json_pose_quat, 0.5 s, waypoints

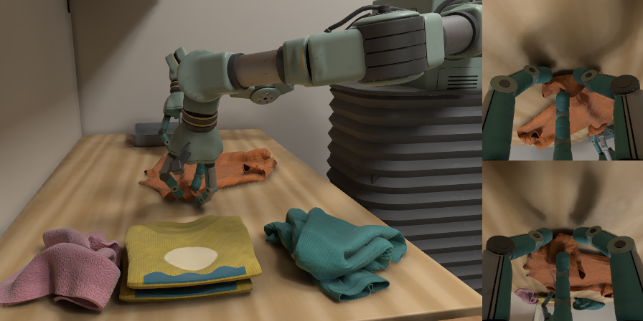R 605 -202 28, 7 38 -92, -91 40 9, 29, tips 0 -23 147, 20 11 147, -20 11 147. L 598 188 27, 9 -38 -92, 99 11 5, 29, tips 0 23 147, 20 -11 147, -20 -11 147. Base. Camera 643 1003 289, -16 -96 -24, -99 17 0
{"right": {"position": [0.605, -0.202, 0.028], "rotation": [0.136, -0.530, 0.825, 0.142], "gripper": 0.029, "thumb": [0.000, -0.023, 0.147], "index": [0.020, 0.011, 0.147], "middle": [-0.020, 0.011, 0.147]}, "left": {"position": [0.598, 0.188, 0.027], "rotation": [0.163, 0.660, 0.725, -0.111], "gripper": 0.029, "thumb": [0.000, 0.023, 0.147], "index": [0.020, -0.011, 0.147], "middle": [-0.020, -0.011, 0.147]}, "base": [0.000, 0.000, 0.000]}

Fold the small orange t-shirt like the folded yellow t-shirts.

{"right": {"position": [0.606, -0.210, 0.029], "gripper": 0.035, "thumb": [0.000, -0.026, 0.147], "index": [0.022, 0.012, 0.147], "middle": [-0.023, 0.013, 0.147]}, "left": {"position": [0.598, 0.196, 0.027], "gripper": 0.036, "thumb": [0.000, 0.026, 0.147], "index": [0.023, -0.013, 0.147], "middle": [-0.023, -0.013, 0.147]}}
